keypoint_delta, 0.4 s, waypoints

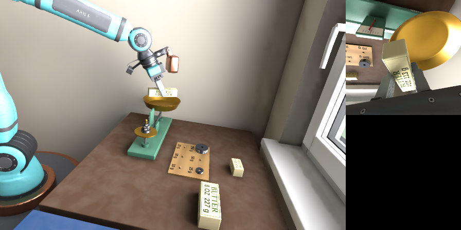R -20 256 839, 44 89 11, -25 1 97, 32. Camera 435, 4 39 92, 100 -9 0

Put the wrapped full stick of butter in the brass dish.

R498521551500500512498499502
